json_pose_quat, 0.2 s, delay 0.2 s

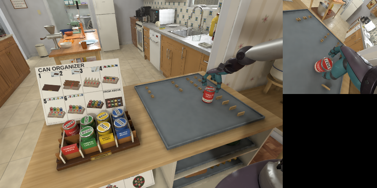R 549 -159 106, 0 0 -100, 99 12 0, 69, tips 15 5 124, 23 89 125, 6 89 126, -10 40 66, -21 39 60. Base. Camera 32 382 528, 79 -22 -57, -30 -95 -5
{"arm": {"position": [0.549, -0.159, 0.106], "rotation": [0.001, 0.662, 0.750, -0.001], "gripper": 0.069, "thumb": [0.015, 0.005, 0.124], "index": [0.023, 0.089, 0.125], "middle": [0.006, 0.089, 0.126], "ring": [-0.010, 0.040, 0.066], "little": [-0.021, 0.039, 0.060]}, "base": [0.000, 0.000, 0.000]}

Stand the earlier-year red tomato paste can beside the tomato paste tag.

{"arm": {"position": [0.549, -0.159, 0.093]}}
